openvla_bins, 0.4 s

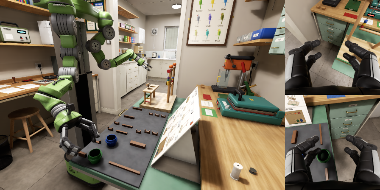R -212 181 484, 69 71 -18, -49 27 -83, 66, tips 18 -41 146, 18 41 147, -18 41 147, -18 -41 147. L 78 -285 1385, 80 55 23, 4 33 -94, 60, tips 18 38 147, 18 -38 147, -18 -38 146, -18 38 147. Base. Camera 462, 3 -94 -33

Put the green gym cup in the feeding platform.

128 128 128 128 128 128 133 128 128 128 128 128 128 128 128 128 128 128 128 128 128 129 128 128 128 122 128 128 128 128 128 128 128 128 128 128 128 128 142 166 123
